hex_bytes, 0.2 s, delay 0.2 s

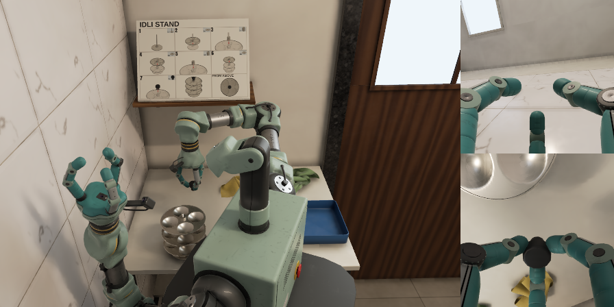R -146 772 1091, 0 100 0, -44 0 90, 23, tips 0 -19 145, 17 10 145, -17 10 145. L -240 349 557, 19 -96 -22, 34 -15 93, 40, tips 0 28 146, 24 -14 147, -24 -14 146. Base. Camera 959, -1 51 86, 100 2 0

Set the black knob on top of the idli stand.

91870B7B47FF7FC637F1A800800800800800800800800800800800800800800800B76800800800800800800800800800800800800
